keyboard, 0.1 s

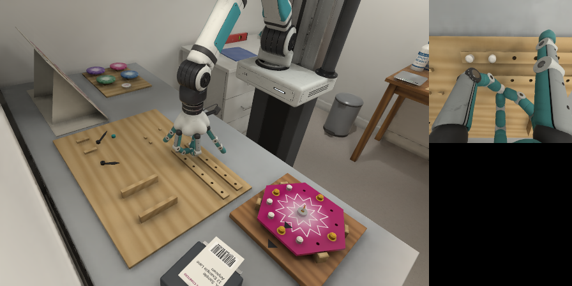R -31 521 640, 0 100 0, -22 0 -98, 10, tips 0 -13 132, 99 -32 141, 8 11 132, -8 10 133, -95 -31 143. Base. Camera 1378, 5 60 80, 100 -8 0

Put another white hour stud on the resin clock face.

> d22 r2 s9 e1 x10
